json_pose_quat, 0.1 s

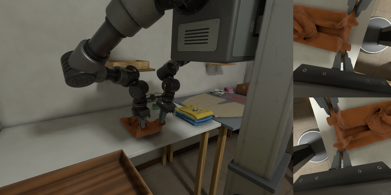R 355 -22 860, 17 14 -98, 97 -18 14, 7. L 378 95 860, 12 -18 -98, -97 17 -15, 8. Base. Camera -197 542 1234, 74 -61 -29, -64 -77 0
{"right": {"position": [0.355, -0.022, 0.860], "rotation": [0.002, 0.760, 0.641, 0.107], "gripper": 0.007}, "left": {"position": [0.378, 0.095, 0.860], "rotation": [0.012, 0.634, -0.766, 0.108], "gripper": 0.008}, "base": [0.000, 0.000, 0.000]}

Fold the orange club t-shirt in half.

{"right": {"position": [0.382, -0.026, 0.877], "rotation": [0.022, 0.757, 0.642, 0.118]}, "left": {"position": [0.405, 0.090, 0.877], "rotation": [-0.007, 0.635, -0.764, 0.119]}, "base": [0.000, 0.000, 0.001]}
